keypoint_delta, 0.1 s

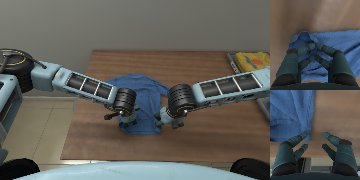R 139 530 166, 2 100 0, 100 -2 2, 40, tips 19 -28 131, 19 28 131, -19 28 131, -19 -28 131. L -33 567 202, 0 99 10, -32 -10 94, 0, tips 19 9 129, 19 -6 128, -19 -6 127, -19 4 127. Base. Head 0 57. Camera 596, 0 84 54, 100 0 0

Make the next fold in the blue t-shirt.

R493501500503501500512497500t500500500i500500500m500501500r500499500 L491488490500501500498501500t500478487i500530478m500529479r500472479 B500500500 E500500
